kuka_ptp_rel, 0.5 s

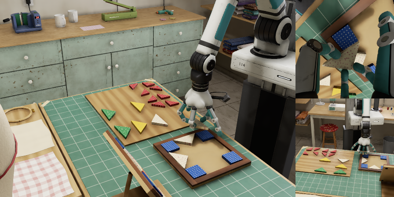R joints 5 27 128 -1 25 11, 462 -40 71, 1 -1 -100, 96 -26 1, 38, tips 0 -27 133, 100 -32 140, 16 22 132, -16 22 133, -99 -33 139. Torso joints 767. Base. Camera 1314 585 727, -61 -64 -47, -73 69 1

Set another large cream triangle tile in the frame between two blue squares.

PTP_REL {A1 -13.60, A2 3.78, A3 -0.76, A4 -0.62, A5 -2.60, A6 13.73}
GRIP(22.7)
SET_middle({middle_x -1.0, middle_y -0.6, middle_z -0.2})
SET_ring({ring_x 1.0, ring_y 0.1, ring_z -0.2})
